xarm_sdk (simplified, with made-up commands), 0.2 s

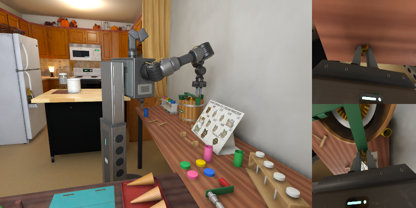R 574 -216 265, 0 0 -100, 91 -41 0, 17. L 463 489 14, 0 0 -100, -51 -86 0, 16. Base. Camera -641 -1174 519, 60 77 -22, 79 -61 3
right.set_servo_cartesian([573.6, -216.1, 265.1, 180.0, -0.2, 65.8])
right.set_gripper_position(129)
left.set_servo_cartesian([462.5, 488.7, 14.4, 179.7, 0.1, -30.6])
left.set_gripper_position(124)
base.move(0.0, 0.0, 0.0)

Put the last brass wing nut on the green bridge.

right.set_servo_cartesian([573.4, -216.2, 265.0, 180.0, -0.2, 65.8])
right.set_gripper_position(0)
left.set_servo_cartesian([462.7, 488.8, 30.5, 179.8, 0.0, -30.6])
left.set_gripper_position(1)
base.move(0.2, 0.0, 0.0)
